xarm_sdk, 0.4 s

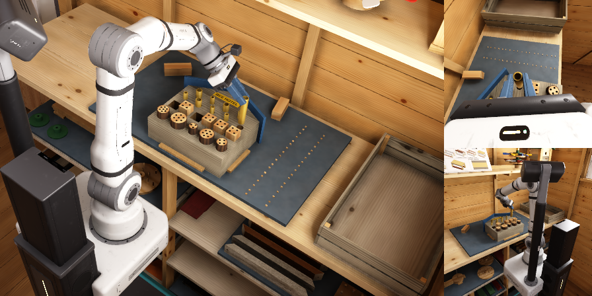R 489 -110 1099, 18 -67 -72, -96 -27 1, 19. Base. Camera -523 -658 2049, 60 36 -71, 58 -81 9
arm.set_servo_cartesian([489.4, -110.4, 1099.2, 179.5, -43.8, -73.9])
arm.set_gripper_position(149)
base.move(0.0, 0.0, 0.0)

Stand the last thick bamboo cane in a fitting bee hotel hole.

arm.set_servo_cartesian([489.9, -107.7, 1090.0, 179.2, -44.9, -73.8])
arm.set_gripper_position(3)
base.move(-0.2, 0.0, 0.0)
